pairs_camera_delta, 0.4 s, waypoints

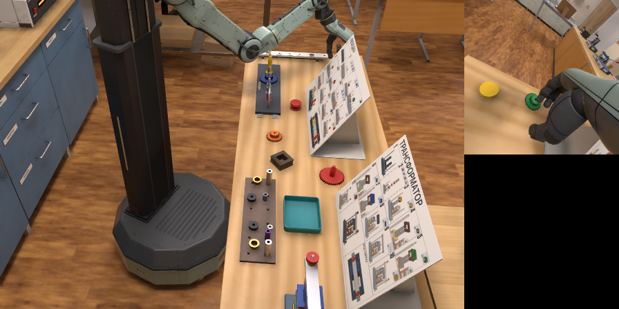R 448 -413 1888, -3 75 66, 96 21 -20, 48, tips 19 23 148, 31 90 150, 8 90 150, -13 48 79. Base. Camera 1053, 2 -75 -66

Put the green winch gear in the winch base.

position x=+75 y=+40 z=-5 rotation rx=+0.0 ry=+4.5 rz=+3.0 thumb thumb_x=+0 thumb_y=+0 thumb_z=+0 index index_x=+0 index_y=+0 index_z=+0 middle middle_x=+0 middle_y=-1 middle_z=+0 ring ring_x=+0 ring_y=+0 ring_z=+0
